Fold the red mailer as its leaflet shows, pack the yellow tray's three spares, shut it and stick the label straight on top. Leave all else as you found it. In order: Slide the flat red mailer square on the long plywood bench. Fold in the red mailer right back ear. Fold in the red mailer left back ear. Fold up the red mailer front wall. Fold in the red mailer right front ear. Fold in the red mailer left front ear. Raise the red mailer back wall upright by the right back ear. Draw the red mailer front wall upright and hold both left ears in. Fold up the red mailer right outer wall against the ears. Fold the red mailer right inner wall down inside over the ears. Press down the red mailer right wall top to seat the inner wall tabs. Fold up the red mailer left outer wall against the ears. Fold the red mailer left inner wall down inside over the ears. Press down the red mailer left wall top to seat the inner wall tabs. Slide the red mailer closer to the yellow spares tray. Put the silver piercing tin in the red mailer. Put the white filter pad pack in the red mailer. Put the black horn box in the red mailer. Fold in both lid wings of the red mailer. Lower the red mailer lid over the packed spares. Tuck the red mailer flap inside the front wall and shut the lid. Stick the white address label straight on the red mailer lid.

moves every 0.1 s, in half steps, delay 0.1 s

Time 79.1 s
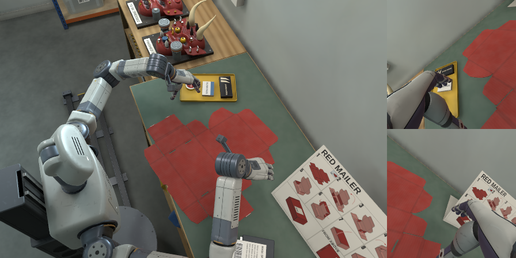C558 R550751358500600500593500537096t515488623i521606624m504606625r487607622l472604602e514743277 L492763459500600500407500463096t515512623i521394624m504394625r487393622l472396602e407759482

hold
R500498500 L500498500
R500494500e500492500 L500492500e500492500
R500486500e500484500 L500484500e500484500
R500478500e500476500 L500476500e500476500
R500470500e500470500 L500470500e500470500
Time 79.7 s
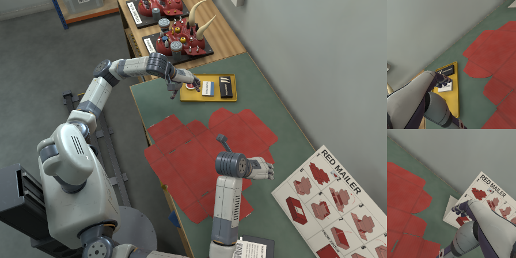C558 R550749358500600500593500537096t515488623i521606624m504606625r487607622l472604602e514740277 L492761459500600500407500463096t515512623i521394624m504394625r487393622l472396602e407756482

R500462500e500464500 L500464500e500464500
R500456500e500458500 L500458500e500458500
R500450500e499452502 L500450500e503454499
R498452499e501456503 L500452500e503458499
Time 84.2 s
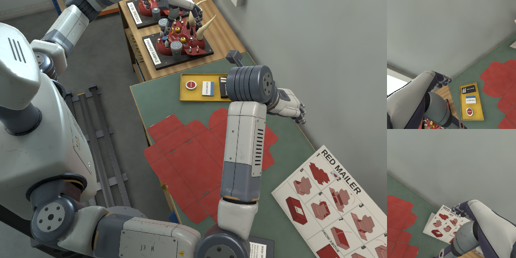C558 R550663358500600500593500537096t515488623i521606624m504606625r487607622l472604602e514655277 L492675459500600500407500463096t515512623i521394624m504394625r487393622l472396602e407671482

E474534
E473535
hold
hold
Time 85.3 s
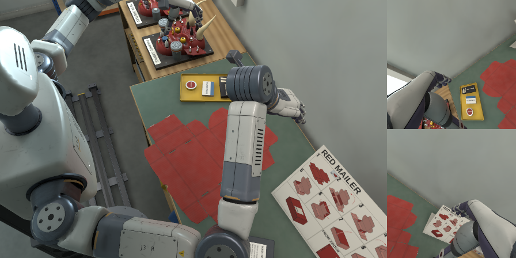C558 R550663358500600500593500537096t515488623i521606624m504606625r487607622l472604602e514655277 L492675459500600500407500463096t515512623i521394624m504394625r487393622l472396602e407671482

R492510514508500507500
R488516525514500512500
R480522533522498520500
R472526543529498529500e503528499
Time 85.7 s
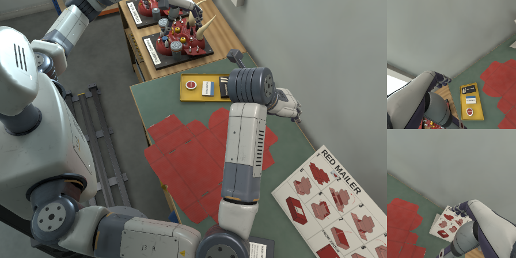C558 R547666363491599510592505538096t515488623i521606624m504606625r487607622l472604602e515659278 L492675459500600500407500463096t515512623i521394624m504394625r487393622l472396602e407671482

R465530550535502536500e501530496
R458528556540504544500e502536501
R451522562546506553500e503546499
R446512565550510563500e500552500
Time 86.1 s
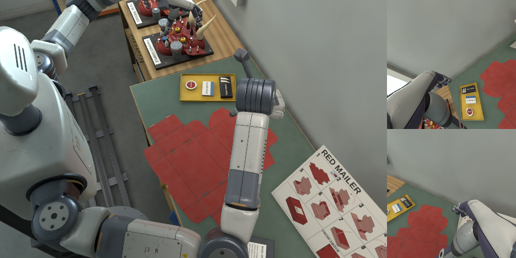C558 R537672376463586536589522539096t515488623i521606624m504606625r487607622l472604602e515666278 L492676459500600500407500463096t515512623i521394624m504394625r487393622l472396602e407672482

R445502562553514573500e497560497
R447490556554516584500e494566498
R456476549554518597500e491570496
R471460540554522608500e487574495
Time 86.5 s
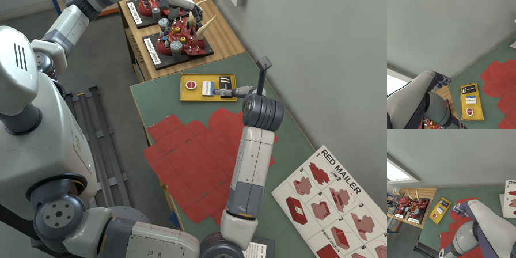C558 R525668389433534566571554545096t515488623i521606624m504606625r487607622l472604602e514679277 L492675459500600500407500463096t515512623i521394624m504394625r487393622l472396602e406671482

R486448529554522619500e483578495
R503440520551520626500e479580498
R516436513551514635500e475582507
R529438509553508642500e471588519
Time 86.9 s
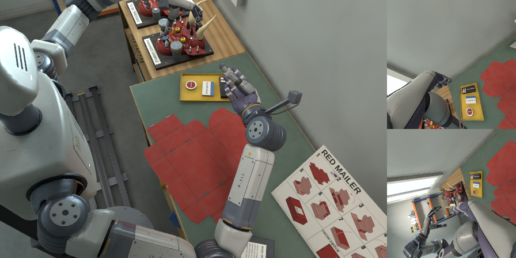C558 R525653394451451572517576563096t515488623i521606624m504606625r487607622l472604602e510695278 L492675459500600500407500463096t515512623i521394624m504394625r487393622l472396602e407671482

R542448504551502646500e465588527
R555470496548496649500e461588532
R568502491545490652500e454588533
R578540488543486655500e448586533
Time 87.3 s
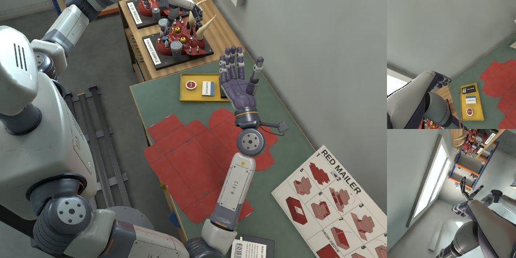C558 R540645393529417547453531583096t515488623i521606624m504606625r487607622l472604602e503712283 L492676459500600500407500463096t515512623i521394624m504394625r487393622l472396602e407671482

R577578490540484658500
R567616495539480660500
R548644500539480656500
R527664502534482647500
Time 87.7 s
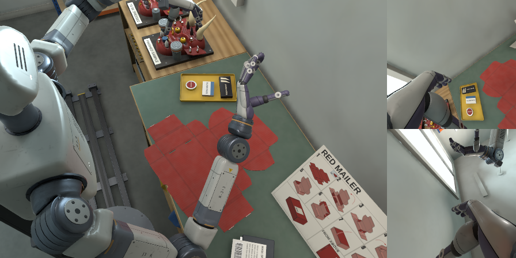C558 R556668391589478540455448573096t515488623i521606624m504606625r487607622l472604602e490728290 L492675459500600500407500463096t515512623i521394624m504394625r487393622l472396602e407671482

R513676499524488639500
R507680488514500622500
R507680471501512606500
R509678452489520591500
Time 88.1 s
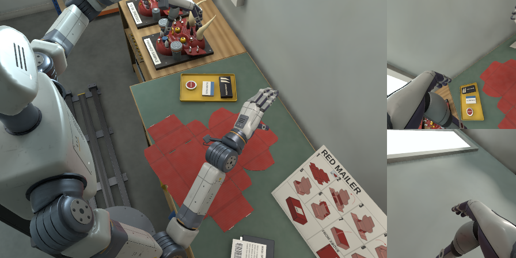C558 R558708389574551543516425564096t515488623i521606624m504606625r487607622l472604602e477739292 L492675459500600500407500463096t515512623i521394624m504394625r487393622l472396602e407671482

R506670436482524577500
R501662427477526568500
R493648422475526563500
R482632422477526558500e472514495
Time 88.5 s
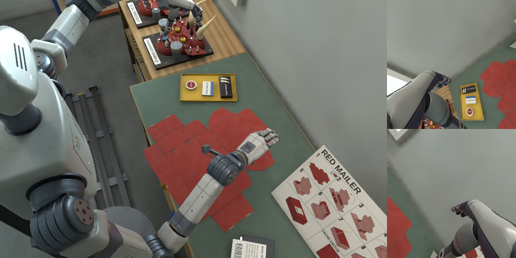C558 R557743374544587522560454565096t515488623i521606624m504606625r487607622l472604602e470743291 L492675459500600500407500463096t515512623i521394624m504394625r487393622l472396602e407671482

R472618424479524552500e471514497
R466602430481522546500e475512497
R464586438481520542500e480508496
R465570447484516535500e484506498
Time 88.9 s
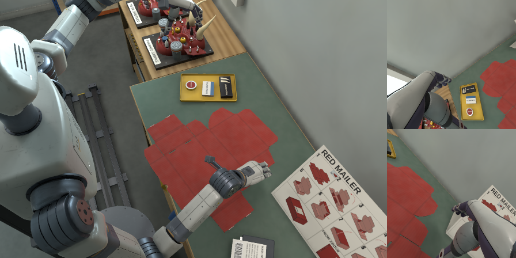C558 R549766358513599505580487558096t515488623i521606624m504606625r487607622l472604602e464745290 L492675459500600500407500463096t515512623i521394624m504394625r487393622l472396602e407671482

R469556455488514530500
R472546463490512524500
R479532472491508518500
R484520481493506512500
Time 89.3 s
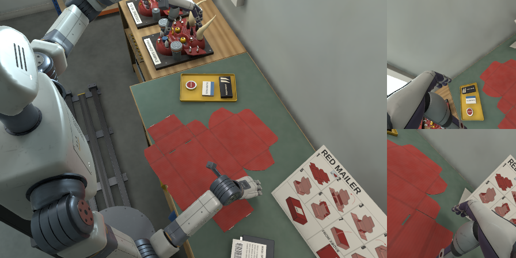C558 R542776350495600497586506551096t515488623i521606624m504606625r487607622l472604602e462746289 L492675459500600500407500463096t515512623i521394624m504394625r487393622l472396602e407671482

R493510491
hold
R500500500
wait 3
L503502499
